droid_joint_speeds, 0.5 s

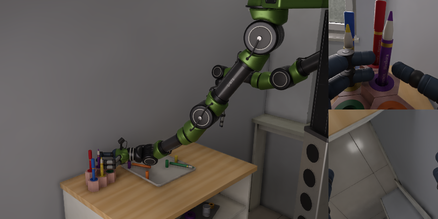R joints -30 48 44 15 -110 23, 640 131 150, 28 15 -95, 95 10 30, 126, tips 0 -75 146, 12 73 147, -12 73 147. L joints 45 27 27 -141 -44 -120, 393 781 86, -36 93 1, 93 36 2, 19, tips 0 18 129, 12 -17 130, -12 -17 131. Torso joints 711. Base. Camera -1053 940 781, 91 -28 -31, -30 -96 1

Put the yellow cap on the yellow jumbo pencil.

[0.00, 0.00, 0.00, 0.00, 0.00, 0.00, 0.00, 0.000, 0.000, 0.000, 0.000, 0.000, 0.000, 0.000, 0.000, 0.000, -0.17, -0.31, 0.70, 0.50, 0.06, -0.38, 0.85, 0.000, 0.000, 0.000, 0.000, 0.000, 0.000, 0.000, 0.000, 0.000, 0.000, 0.000, 0.000, 0.000]
